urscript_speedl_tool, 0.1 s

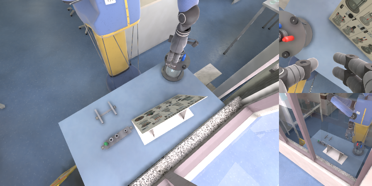R 189 575 477, 1 100 1, -37 1 -93, 28, tips 0 -26 176, 15 24 178, -15 25 178. Base. Camera 922, 0 90 43, 100 0 0

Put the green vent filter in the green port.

speedl(in_tool([-0.081, 0.233, 0.010, -0.07, -0.03, 0.67]), a=5)
rq_move(209)
set_thumb([0.000, 0.000, 0.000])
set_index([0.000, 0.000, 0.000])
set_middle([0.000, 0.000, 0.000])
set_base([0.000, 0.000, 0.00])
